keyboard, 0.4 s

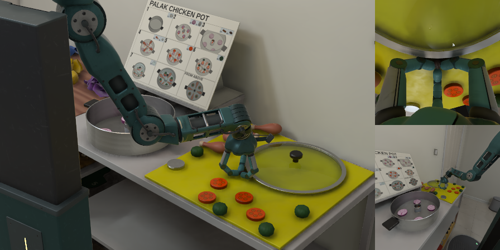R 166 970 1556, 0 100 0, -30 0 -96, 10, tips 0 -15 136, 13 8 136, -8 5 135. Base. Camera 978, 0 46 89, 100 -1 0

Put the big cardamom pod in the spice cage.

> a3 r4 s1 x1 thumb 0 -1 0
